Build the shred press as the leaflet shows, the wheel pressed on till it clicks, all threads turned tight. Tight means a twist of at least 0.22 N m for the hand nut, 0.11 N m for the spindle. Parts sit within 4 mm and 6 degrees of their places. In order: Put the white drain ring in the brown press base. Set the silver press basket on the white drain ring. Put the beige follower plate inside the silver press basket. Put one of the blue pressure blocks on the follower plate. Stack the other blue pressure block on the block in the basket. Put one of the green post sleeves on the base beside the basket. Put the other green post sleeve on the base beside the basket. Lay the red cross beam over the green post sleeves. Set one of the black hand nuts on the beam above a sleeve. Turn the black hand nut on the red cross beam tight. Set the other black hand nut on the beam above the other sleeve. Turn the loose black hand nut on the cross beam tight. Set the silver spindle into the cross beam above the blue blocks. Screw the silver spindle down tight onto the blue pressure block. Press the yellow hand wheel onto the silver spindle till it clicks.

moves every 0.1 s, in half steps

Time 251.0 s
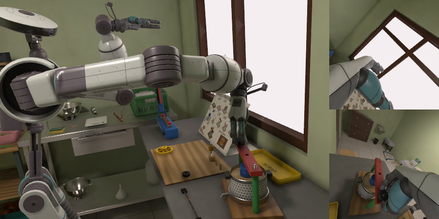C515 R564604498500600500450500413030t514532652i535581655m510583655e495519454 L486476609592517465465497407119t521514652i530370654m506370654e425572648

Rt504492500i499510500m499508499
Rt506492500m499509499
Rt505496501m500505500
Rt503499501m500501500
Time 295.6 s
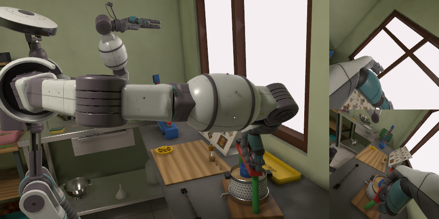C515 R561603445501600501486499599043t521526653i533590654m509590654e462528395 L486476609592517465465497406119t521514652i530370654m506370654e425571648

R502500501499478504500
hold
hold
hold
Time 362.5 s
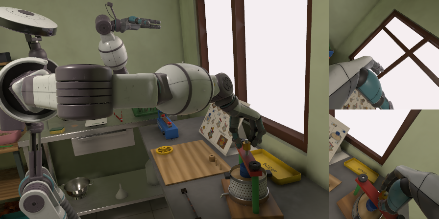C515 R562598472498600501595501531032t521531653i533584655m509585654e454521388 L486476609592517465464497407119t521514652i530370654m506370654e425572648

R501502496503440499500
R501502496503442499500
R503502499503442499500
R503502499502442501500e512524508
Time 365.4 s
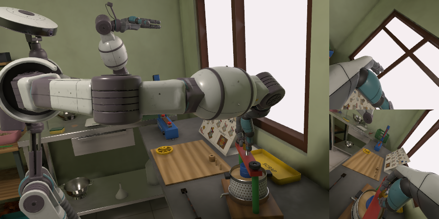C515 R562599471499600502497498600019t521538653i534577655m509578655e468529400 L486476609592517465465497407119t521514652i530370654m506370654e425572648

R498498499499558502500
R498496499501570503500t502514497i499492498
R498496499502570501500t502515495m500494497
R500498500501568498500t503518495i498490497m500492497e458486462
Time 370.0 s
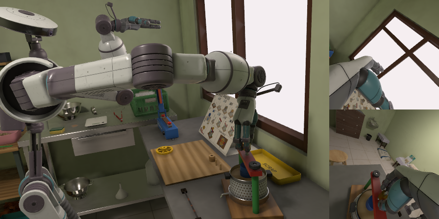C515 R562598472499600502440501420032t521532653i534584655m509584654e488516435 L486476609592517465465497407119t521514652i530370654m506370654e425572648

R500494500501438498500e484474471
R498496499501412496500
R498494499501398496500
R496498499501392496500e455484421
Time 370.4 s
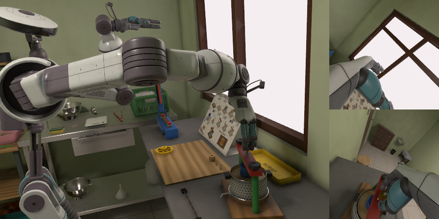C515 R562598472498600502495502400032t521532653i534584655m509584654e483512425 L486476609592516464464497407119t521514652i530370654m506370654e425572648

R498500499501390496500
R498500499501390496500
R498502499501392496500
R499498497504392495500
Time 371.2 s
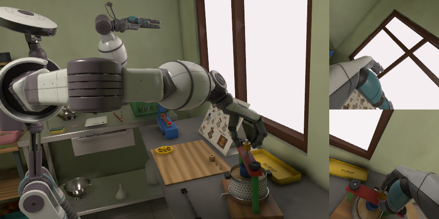C515 R562598472498600500599502487032t521532653i534584655m509584654e457519391 L486476609592516464464497407119t521514652i530370654m506370654e425572648

R501504498505430497500e469512473
R501502496504438499500
R503500497504440499500
R503500497504442499500
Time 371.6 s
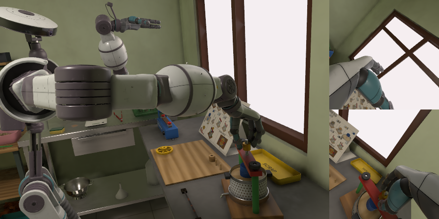C515 R562598472498600501590501543032t521532653i534584655m509584654e453521387 L486476609592516465465497407119t521514652i530370654m506370654e425572648

R503502497503442499500
R503502499503442499500
R503502499502442501500e515524511
R503502499502438501500
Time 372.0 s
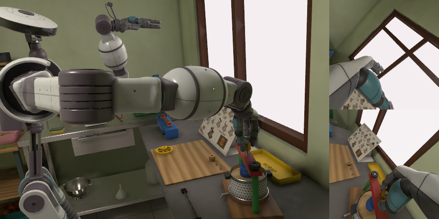C515 R562598471499600501567500574032t521532653i534584655m509584654e455524388 L486476609592517465465497407119t521514652i530370654m506370654e425571648

R503504499502432501500
R502500501503430499500
R502502501502428501500
R502504501500430500500
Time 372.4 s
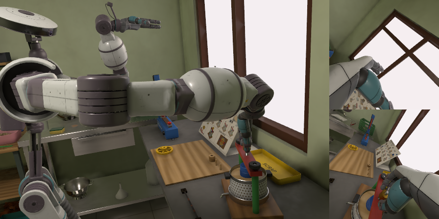C515 R562599471500600502523498597032t521532653i534584655m509584654e463528396 L486476609592517465465497407119t521514652i530370654m506370654e425571648

R501502503500456500500
R501500503499484502500
hold
hold
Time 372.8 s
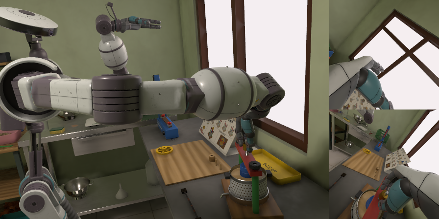C515 R562599471499600502496498600032t521532653i534584655m509584654e468529400 L486476609592517465465497407119t521514652i530370654m506370654e425571648

hold
hold
Rt500503500i500496500m500497500
Rt500505500i500495500m500495500
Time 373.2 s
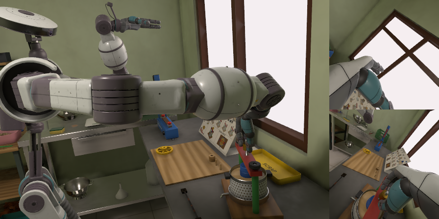C515 R562599471499600502496498600032t521532653i534584655m509584654e468529401 L486476609592517465465497407119t521514652i530370654m506370654e425572648

R500498500i500495500
Rt500504500i500494500m500495500
Rt500504500i500494500m500495500
Rt500500499i500499500m500499500
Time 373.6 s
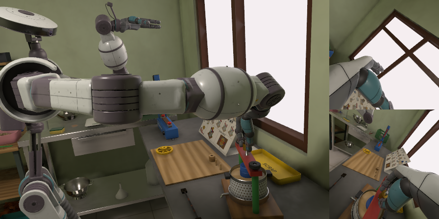C515 R562599471499600502496498600021t521536654i534577655m509578655e468529401 L486476609592517465465497407119t521514652i530370654m506370654e425571648

Rt501510497i499496498m500496498
Rt502521494i498491497m499492496
Rt503528490i498487495m499488494
Rt503526491m499488495
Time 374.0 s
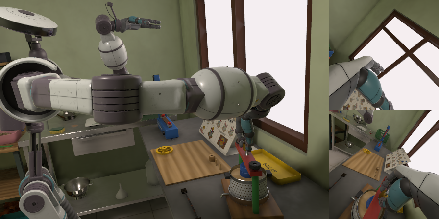C515 R562599471499600502496498600018t522539652i534577654m509578654e468529401 L486476609592517465465497407119t521514652i530370654m506370654e425572648

Rt503526491i498486495m499487495
hold
R500500500
Rm500488495
R500498500500516500500e489492488
R498498499499544502500
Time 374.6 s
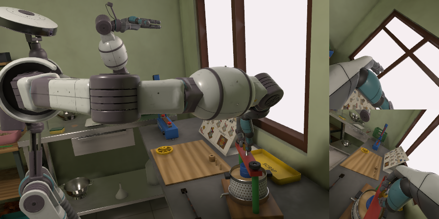C515 R562599471499600502505499600017t522539653i534576654m509577654e467528400 L487476609592517465464497407119t521514652i530370654m506370654e425572648

R498496499499564502500
R498496499502570501500
R498496499502570501500e457488460
R498496499500568500500
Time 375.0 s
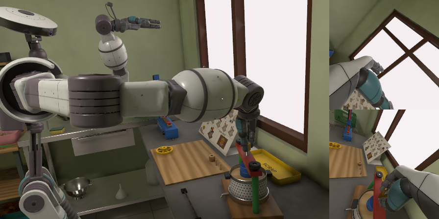C515 R562599471498600502553500585017t521539653i534576654m509577654e458526391 L486476609592516465464497407119t521514652i530370654m506370654e425572648

R500496500500564500500
R500496500501560498500
R498496499500558500500
R500496500500558500500
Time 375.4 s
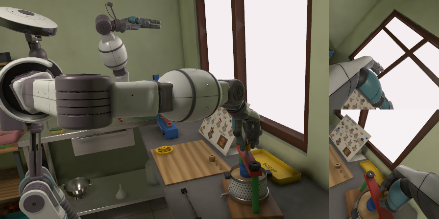C515 R562599471498600502585501553017t521539653i534576654m509577654e453525387 L486476609592517465465497407119t521514652i530370654m506370654e425572648

R500496500500560500500
R500496500500562500500
R500496500499568502500
R500496500499574502500
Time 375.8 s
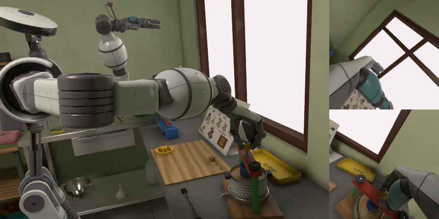C515 R562599472498600503600501507017t522539653i534576654m509577654e454525387 L486476609592517465465497407119t521514652i530370654m506370654e425571648

R500496500499582502500e539486534
R500496500499592504500
R500496500497592503500
R499496502497582503500e556484559
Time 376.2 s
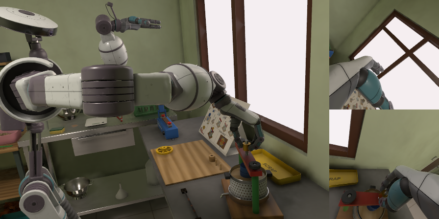C515 R562599472499600503583502445017t522539653i534576654m509577654e464523397 L487476609592517465465497406119t521514652i530370654m506370654e425571648

R500496500497572503500
R500496500499568504500
R500496500499568504500e545492560
R500496500499568504500
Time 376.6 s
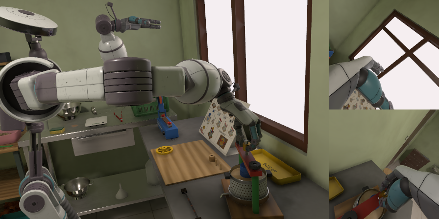C515 R562599472499600503551503414017t521538653i534576654m509577654e474521409 L487476609592517465465497406119t521514652i530370654m506370654e425571648

R498498499499568504500
R498498499499568504500e536502555
R498498499499568504500
R496498499499568504500e529506550
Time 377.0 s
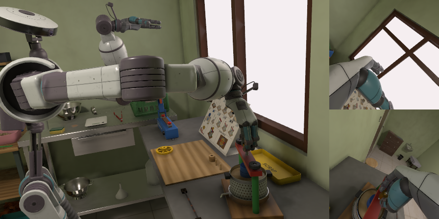C515 R563599472499600502496502400017t517539652i535574654m509578654e482522421 L487476609592517465465497406119t521514652i530370654m506370654e425572648

R496498499499568502500e527488551
R496498499499568502500t510526491e526468555
R494498500499564504500t514526491m499486494e522470552
R494500500501558504500e517480544
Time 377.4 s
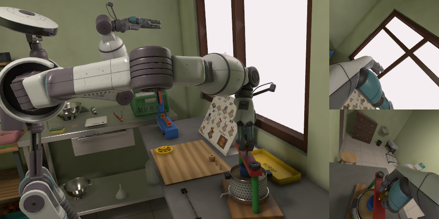C515 R563600472499600501451501413014t511540651i535572653m509578654e487518432 L487476609592517465465497407119t521514652i530370654m506370654e425572648

R494500500501544503500t517526492m499485494e511486531
Rt520526492
hold
R493500502502504501500t523526491
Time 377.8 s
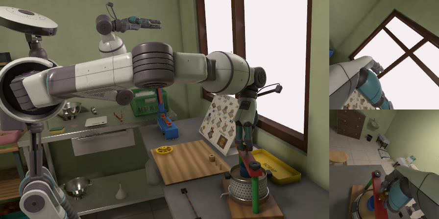C515 R563600471499600502440500420013t509541651i535571653m509579654e488516436 L487476609592517465465497407119t521514652i530370654m506370654e425572648

Rt524526491i496492497
Rt525526491m499484493
Rt515515497i498496499m499491497
Rt501501500i500499500m500499500
Rt500499500i500500499m500501500
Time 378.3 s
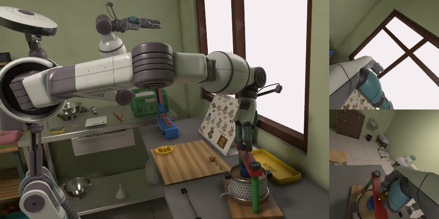C515 R563600471499600502439500420015t510540651i535573654m509578654e488516436 L487476609592517465465497407119t521514652i530370654m506370654e425572648

R496500501i500499499
Rt500500499i499499499m500502500
Ri499500500m500502500
Rt500497500i500503500m500505500
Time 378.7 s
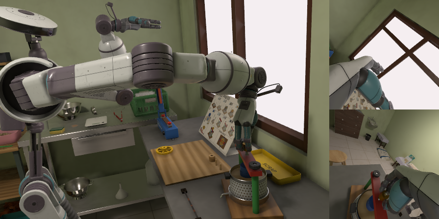C515 R563600471499600502438501421019t509537651i536574653m509581654e488516436 L487476609592517465465497407119t521514652i530370654m506370654e425572648

Rt506491501i500511500m500507500
Rt510491502i500513501
Rt509495502i498510501m500502500
Rt506499501i498503501
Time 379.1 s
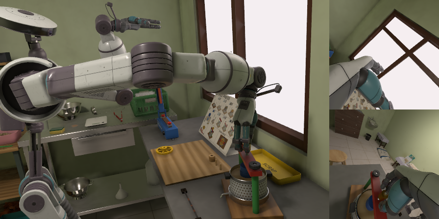C515 R562599472499600502438501421037t518529653i535587654m509587654e488516436 L486476609592517465465497407119t521514652i530370654m506370654e425572648

hold
hold
Rt501500500
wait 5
R500498500
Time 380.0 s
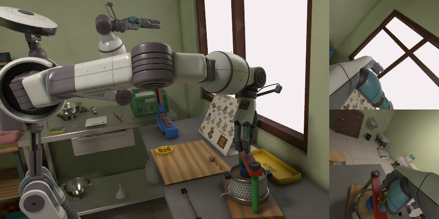C515 R562600472499600502439501421037t521529653i534586655m509587654e488516436 L486476609592517465465497407119t521514652i530370654m506370654e425572648

hold
hold
hold
R500478500i500501500m500501500
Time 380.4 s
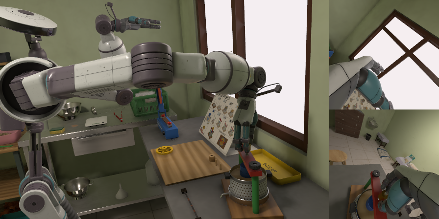C515 R562599472498600502439501421037t521529653i534586655m509587654e488516435 L486476609592517465465497407119t521514652i530370654m506370654e425572648

R500452500
R499428502e493462496
R494418504500498500500e491440501
R486410516502488494500e481434487
